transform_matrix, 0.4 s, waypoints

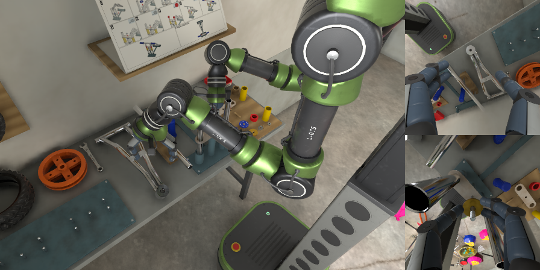R 397 121 206, 0 0 -100, 76 -66 0, 29, tips 0 -24 145, 12 22 147, -12 22 146. L 378 392 263, 0 -1 -100, 64 76 -1, 84, tips 0 51 145, 12 -50 147, -12 -50 147. Base. Camera -62 656 960, 44 -46 -77, -69 -72 4
right matrix: 0.655 0.755 -0.001 0.397 0.755 -0.655 0.001 0.121 0.000 -0.001 -1.000 0.206; gripper: 0.029; thumb: 0.000 -0.024 0.145; index: 0.012 0.022 0.147; middle: -0.012 0.022 0.146
left matrix: -0.765 0.644 -0.002 0.378 0.644 0.765 -0.007 0.392 -0.003 -0.006 -1.000 0.263; gripper: 0.084; thumb: 0.000 0.051 0.145; index: 0.012 -0.050 0.147; middle: -0.012 -0.050 0.147
base: 0.000 0.000 0.000

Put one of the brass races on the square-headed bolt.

right matrix: 0.655 0.755 0.002 0.396 0.755 -0.655 0.002 0.120 0.003 0.000 -1.000 0.159; gripper: 0.014; thumb: 0.000 -0.017 0.143; index: 0.012 0.014 0.145; middle: -0.012 0.016 0.144
left gripper: 0.085; thumb: 0.000 0.052 0.145; index: 0.012 -0.051 0.147
